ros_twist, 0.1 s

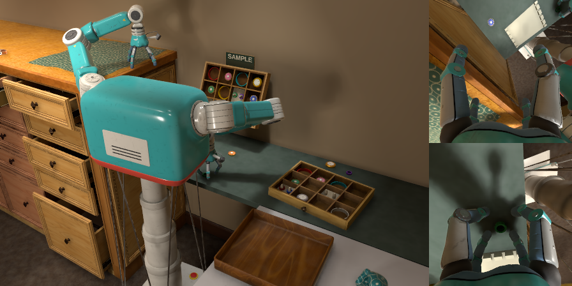R 269 -106 28, -1 0 -100, -45 89 0, 52, tips 0 -33 123, 33 0 123, 0 32 123, -33 0 123. L 386 289 461, 0 0 -100, 0 -100 0, 126, tips 0 73 123, 73 0 123, 0 -73 123, -73 0 123. Base. Camera -1008 -799 1021, 77 40 -50, 45 -89 -2

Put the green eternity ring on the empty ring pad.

right_twist: {linear: {x: -0.001, y: -0.001, z: -0.037}, angular: {x: 0.00, y: 0.00, z: 0.00}}
right_gripper: {position: 0.052}
right_thumb: {thumb_x: 0.000, thumb_y: 0.000, thumb_z: 0.000}
right_index: {index_x: 0.000, index_y: 0.000, index_z: 0.000}
right_middle: {middle_x: 0.000, middle_y: 0.000, middle_z: 0.000}
right_ring: {ring_x: 0.000, ring_y: 0.000, ring_z: 0.000}
left_twist: {linear: {x: 0.000, y: 0.000, z: 0.000}, angular: {x: 0.00, y: 0.00, z: 0.00}}
left_gripper: {position: 0.126}
left_thumb: {thumb_x: 0.000, thumb_y: 0.000, thumb_z: 0.000}
left_index: {index_x: 0.000, index_y: 0.000, index_z: 0.000}
left_middle: {middle_x: 0.000, middle_y: 0.000, middle_z: 0.000}
left_ring: {ring_x: 0.000, ring_y: 0.000, ring_z: 0.000}
cmd_vel: {linear: {x: 0.000, y: 0.000}, angular: {z: 0.00}}
